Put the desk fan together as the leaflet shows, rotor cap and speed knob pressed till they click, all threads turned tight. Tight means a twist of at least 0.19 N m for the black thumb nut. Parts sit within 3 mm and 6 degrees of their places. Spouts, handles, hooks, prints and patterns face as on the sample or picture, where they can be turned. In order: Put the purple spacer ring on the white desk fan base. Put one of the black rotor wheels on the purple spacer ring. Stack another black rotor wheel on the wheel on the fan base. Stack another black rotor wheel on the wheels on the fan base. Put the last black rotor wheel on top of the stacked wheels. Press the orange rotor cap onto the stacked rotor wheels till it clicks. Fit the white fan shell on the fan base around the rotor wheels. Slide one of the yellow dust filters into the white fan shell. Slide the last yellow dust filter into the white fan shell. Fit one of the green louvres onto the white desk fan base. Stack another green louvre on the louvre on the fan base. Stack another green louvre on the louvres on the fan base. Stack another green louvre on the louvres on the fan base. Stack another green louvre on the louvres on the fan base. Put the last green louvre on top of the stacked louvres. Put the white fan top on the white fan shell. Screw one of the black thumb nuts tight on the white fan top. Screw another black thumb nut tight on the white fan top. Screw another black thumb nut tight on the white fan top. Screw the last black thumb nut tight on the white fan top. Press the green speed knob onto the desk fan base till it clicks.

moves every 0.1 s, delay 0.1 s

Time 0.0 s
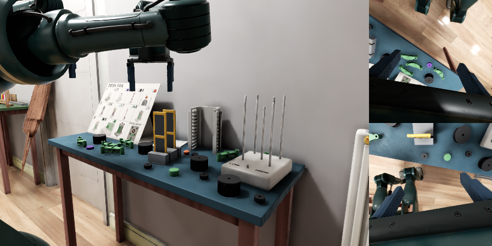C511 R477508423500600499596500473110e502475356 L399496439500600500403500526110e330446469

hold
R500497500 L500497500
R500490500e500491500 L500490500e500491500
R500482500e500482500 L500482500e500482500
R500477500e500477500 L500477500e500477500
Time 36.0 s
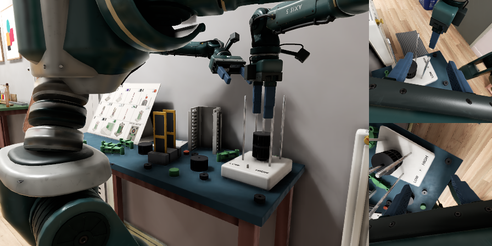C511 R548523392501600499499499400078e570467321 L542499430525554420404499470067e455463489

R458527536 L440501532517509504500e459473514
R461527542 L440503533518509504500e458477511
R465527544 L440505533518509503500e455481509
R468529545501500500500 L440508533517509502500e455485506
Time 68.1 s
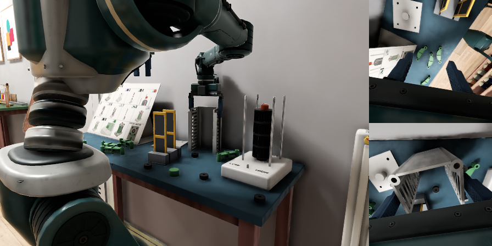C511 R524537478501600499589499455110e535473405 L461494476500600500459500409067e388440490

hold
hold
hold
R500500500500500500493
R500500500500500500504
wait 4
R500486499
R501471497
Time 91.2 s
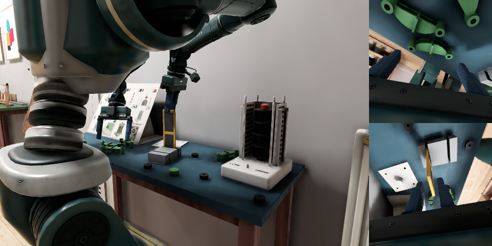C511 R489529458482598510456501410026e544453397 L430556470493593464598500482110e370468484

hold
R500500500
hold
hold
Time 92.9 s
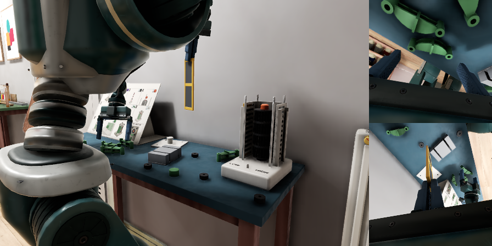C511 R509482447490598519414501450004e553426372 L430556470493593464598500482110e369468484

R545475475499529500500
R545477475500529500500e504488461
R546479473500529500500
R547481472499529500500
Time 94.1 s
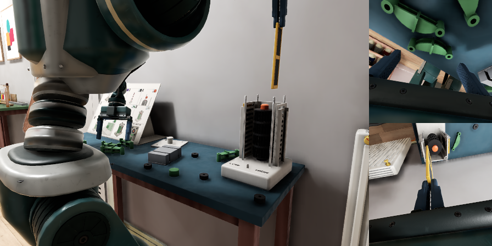C511 R570466412512598516420500561004e560424329 L430556470493593464598500482110e369468484

R502512498
hold
hold
hold
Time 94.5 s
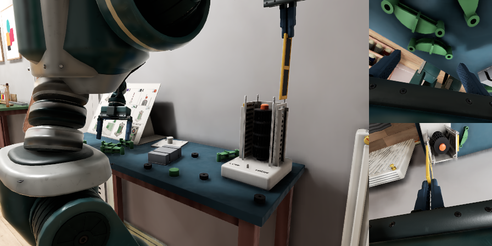C511 R572472410514598515425501566004e561427327 L430556470493593464598500482110e369468484

R500501501
R500503501500501500500
R500505500
R500506500
R500506500
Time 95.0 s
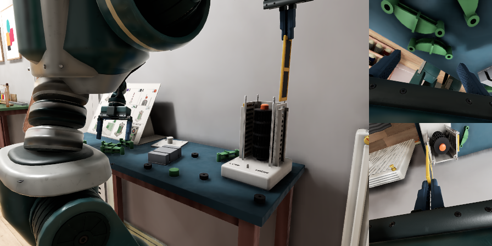C511 R573474410514598515426501567004e561427328 L430556470493593464598500482110e369468484

R500506500
R500505500
R500505500
R500506500
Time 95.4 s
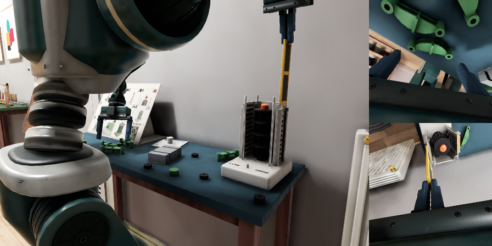C511 R573476410514598515426501567004e562428327 L430556470493593464598500482110e369468484

R500506500500500501500
R500506500
R500506500
R500506500
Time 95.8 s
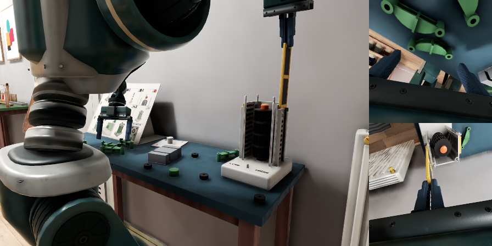C511 R573479410514598514426501567004e562429327 L430556470493593464598500482110e369468484

R500506500
R499506500
R499505500
R500503500
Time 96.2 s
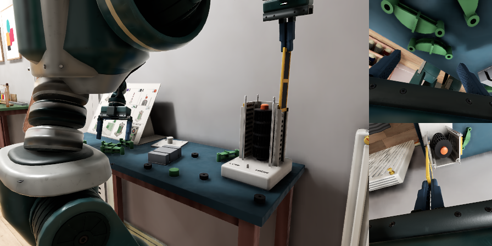C511 R572481410514598514425501567004e563430327 L430556470493593464598500482110e369468484

hold
hold
hold
R500504500 L500505500
R500513500 L500517500
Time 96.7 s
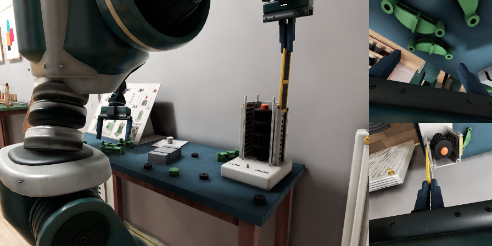C511 R573482410514598515425500567004e563430327 L430556470493593464598500482110e369468484

R500524501 L499526500499500501500
R500534501 L499527499
R500539500 L499520500
R500540499 L500509500
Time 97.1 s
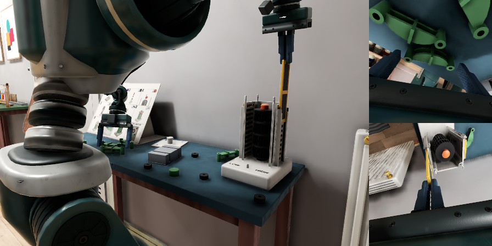C511 R572491410514598514425501567004e564433327 L430565470492592463598501482110e375469488

R500540500 L500502500
R500540500
R499536500
R499525500
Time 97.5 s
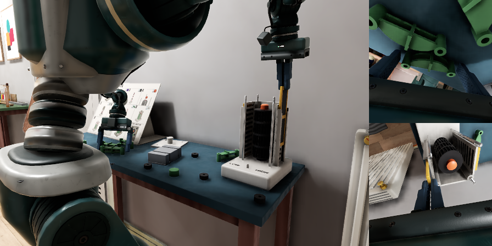C511 R572509410514598514425501567004e567440328 L430568470492593463598501482110e376469489

R500513500
R500505500
hold
hold
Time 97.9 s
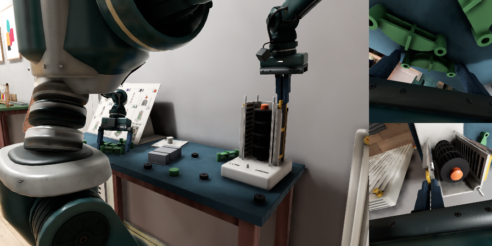C511 R572516410514598515425500566004e568443329 L430568470492593463598501482110e376469489

R500499500500500500510 L500500500500500500487
hold
hold
R500500500
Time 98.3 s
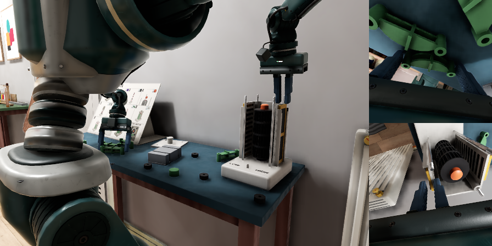C511 R572516410514598515425500566014e568443329 L430568470493593463598501482100e376469489

hold
hold
R500489500 L503488498500503500497
R501477499500498500500 L508475496500507500500e494499496
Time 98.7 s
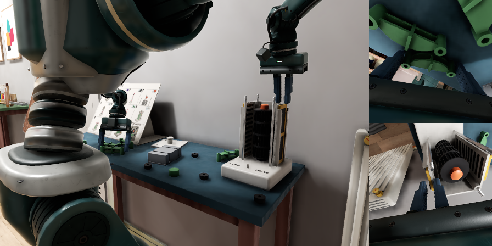C511 R572516410514598515425501566014e568443329 L430567470492593463598501481099e376469489

R507466492498490501500 L521466489500515500500
R513464484497480502500 L532463482500524500500
R519470478496472502500 L540463479500530500500
R522478474495468502500e496501482 L541466479500533500500
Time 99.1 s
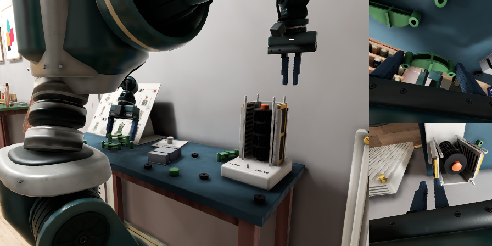C511 R576502406509599514414501550014e567441324 L441553465483593466590500456099e381469491

R524484472494466502500e497501486 L540470479500535500500
R524488472494466501500 L539472481500537500500
R525491471494465500500 L539473482500538500500
R526494470494465499500 L539474482500538500500
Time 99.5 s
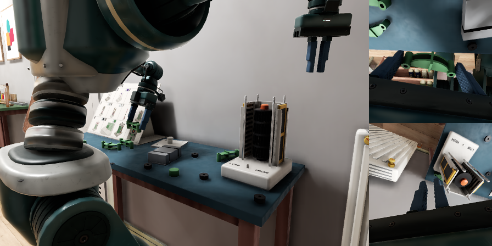C511 R586495394501600508400500503014e566442318 L458540456468593480555501416099e409466500

R528499469494467499500 L538476482500539500500e569484491
R528505469494470498500 L538476483500540500500e564478486
R520511478496478498500 L538477484500539500500e557480481
R510514489498487499500 L539477484500540500500e553485477
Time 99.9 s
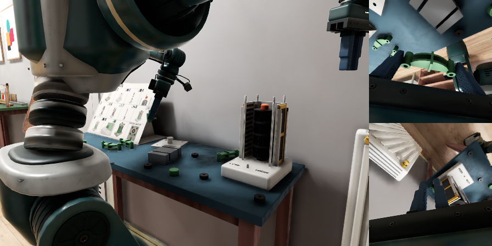C511 R597495381500600500409500459014e565445314 L475529449462593501500501400099e438459497

R503509497499494500500 L539478484499540500500e547486474
L539479484499539500500
R500500500 L540478483500540500500
L541478483500540500500e532483471
